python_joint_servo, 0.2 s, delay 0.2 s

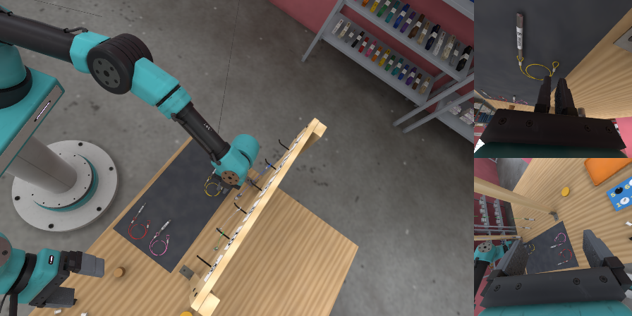R joints -3 19 119 56 -16 153, 595 -262 253, 77 4 -64, -40 -75 -53, 94. L joints -7 72 48 1 63 -88, 813 101 42, -4 -36 -93, 100 -10 -1, 11. Camera 764 -145 897, 6 39 -92, 93 32 20
right.servo_j([-0.061, 0.339, 2.069, 0.977, -0.273, 2.675])
right.gripper.move(0.094)
left.servo_j([-0.126, 1.253, 0.833, 0.021, 1.098, -1.541])
left.gripper.move(0.011)

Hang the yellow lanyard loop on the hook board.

left.servo_j([-0.127, 1.264, 0.830, 0.020, 1.088, -1.542])
